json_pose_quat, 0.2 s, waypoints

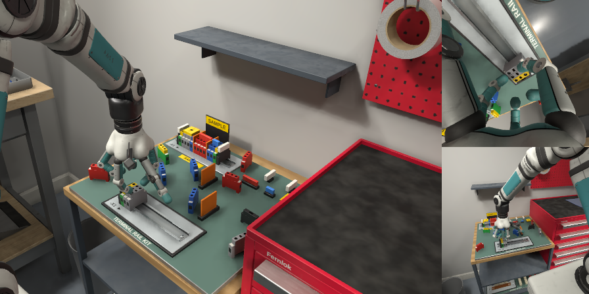R 515 218 85, 1 1 -100, 11 99 1, 104, tips 0 -126 121, 20 -9 145, 16 22 108, -16 22 108, -21 -8 146. Base. Camera 4 -411 650, 70 51 -50, 61 -80 3
{"arm": {"position": [0.515, 0.218, 0.085], "rotation": [0.004, 0.056, 0.998, 0.006], "gripper": 0.104, "thumb": [0.000, -0.126, 0.121], "index": [0.020, -0.009, 0.145], "middle": [0.016, 0.022, 0.108], "ring": [-0.016, 0.022, 0.108], "little": [-0.021, -0.008, 0.146]}, "base": [0.000, 0.000, 0.000]}

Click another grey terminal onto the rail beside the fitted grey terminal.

{"arm": {"position": [0.514, 0.216, 0.090], "rotation": [0.003, 0.056, 0.998, 0.006], "thumb": [0.000, -0.125, 0.122], "index": [0.018, -0.009, 0.145], "little": [-0.019, -0.008, 0.145]}}
